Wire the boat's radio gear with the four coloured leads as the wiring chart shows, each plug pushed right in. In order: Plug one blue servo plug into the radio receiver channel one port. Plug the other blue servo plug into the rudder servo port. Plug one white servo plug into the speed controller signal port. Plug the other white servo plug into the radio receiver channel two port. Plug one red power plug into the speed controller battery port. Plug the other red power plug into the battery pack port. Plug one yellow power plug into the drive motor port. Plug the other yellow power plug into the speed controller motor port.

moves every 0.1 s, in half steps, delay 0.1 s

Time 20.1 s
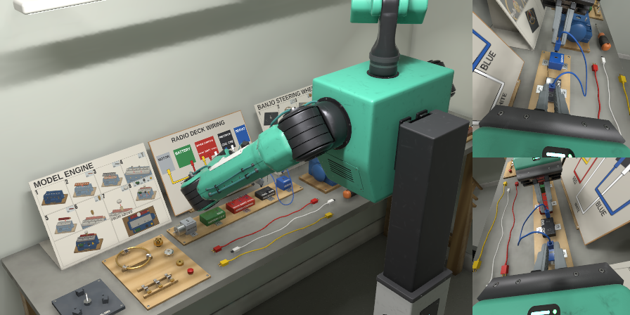C528 R539778741440565454438500579012e651703734 L516781723559566547562500421012e470719609

hold
hold
R500496496 L500498496
hold
hold
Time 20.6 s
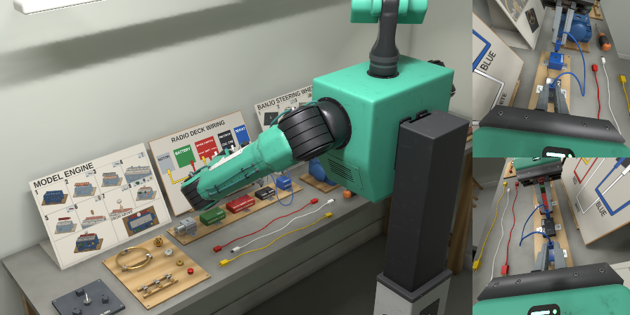C528 R539777740440565454438500579012e651703734 L516781723559566547562500421012e470718609

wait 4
R502510496 L498506492500500498500
R506520494498500500500 L499514486
R504522494 L499518488
R502518498 L498514494
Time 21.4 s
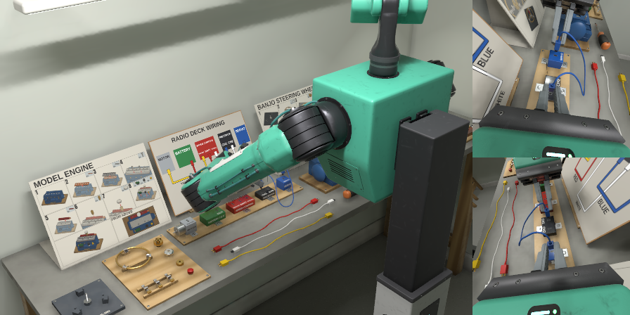C528 R539780740440565453438500579012e651704733 L516783722559566546562500421012e471720608

R500514498 L500512496
R500512498 L502510498
R500510498 L502510498
R500510496 L500510498
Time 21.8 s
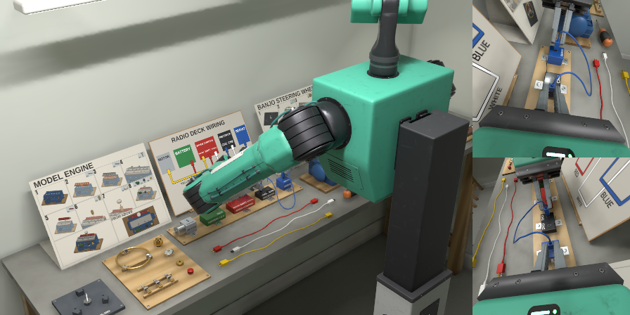C528 R540784740440565453438501579012e649706732 L516786722559566547562500421012e472721608

L500508498
R498508498502500498500
hold
hold
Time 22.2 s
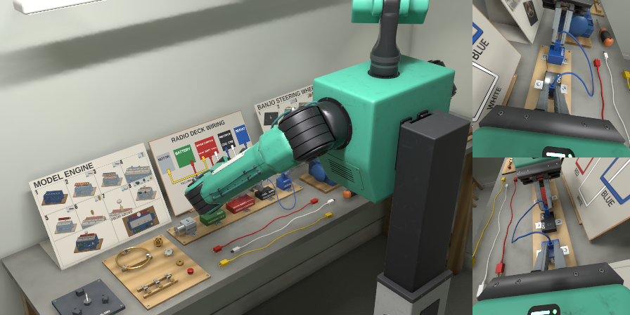C528 R540784740440565453438500579012e649707732 L516787722559565547562500421012e473722608

R500508498 L500508498
R500514498 L500512498
R500516498 L500516496
R498518498 L500518496
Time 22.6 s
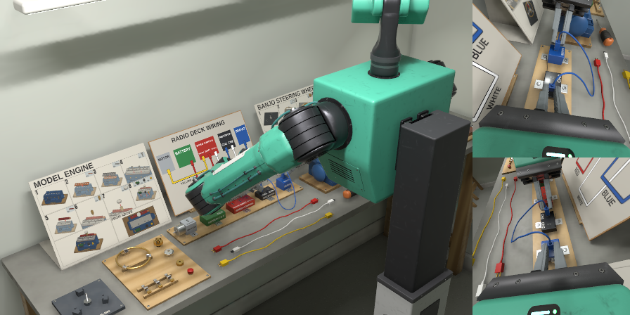C528 R540785740440565453438500579012e649707732 L516787722560565547562500421012e473722608

R498516498 L500520496
R498520498 L500518496
hold
hold
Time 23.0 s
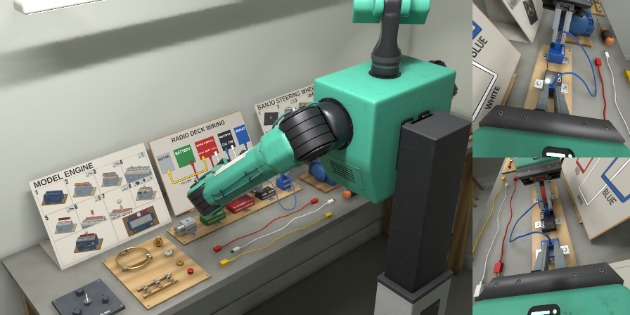C528 R540786740440564453438500578012e648708731 L516788722560565547562500422012e474723609

R498510498 L500508496
R500502498 L500498496
R500498498 L500496496
L500494496
